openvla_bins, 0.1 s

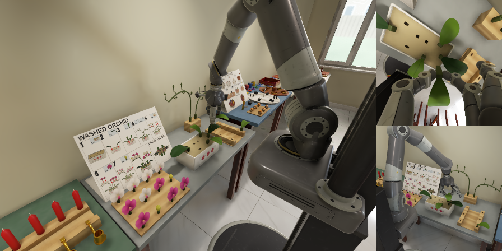R 135 -36 995, -1 84 55, 19 -54 82, 11, tips 0 -18 175, 30 95 176, 0 16 177, -30 98 176. Base. Camera 642, 3 -88 -48

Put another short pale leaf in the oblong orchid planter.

117 141 116 127 143 136 1 128 128 128 128 128 128 128 128 128 128 128 128 128 128 128
